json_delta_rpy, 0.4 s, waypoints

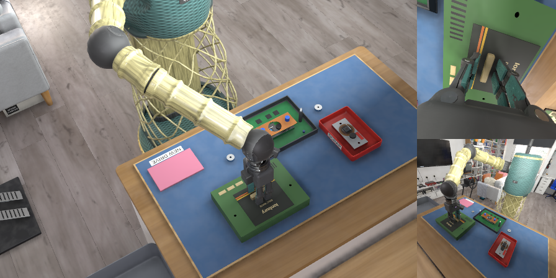R 941 -193 71, -1 0 -100, 100 -3 -1, 36. Camera 1656 -652 1429, -56 25 -79, 51 85 -9

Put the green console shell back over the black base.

{"arm": {"position": {"x": -0.4, "y": 0.2, "z": -0.1}, "rotation": {"roll": -0.3, "pitch": -0.3, "yaw": -0.2}, "grip": 0.07}}
